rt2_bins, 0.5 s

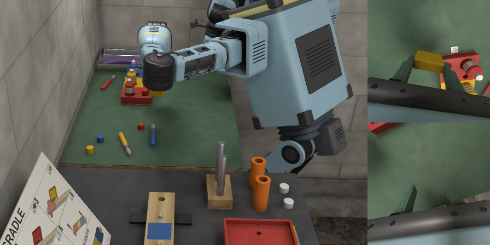R 293 143 141, 21 15 -97, 57 -82 0, 54. L 321 374 111, 0 0 -100, 94 35 0, 58. Base. Camera -846 1510 898, 58 -64 -50, -73 -68 3

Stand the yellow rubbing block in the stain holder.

0 128 128 128 128 128 128 129 164 108 130 129 128 57 128 128 128 128
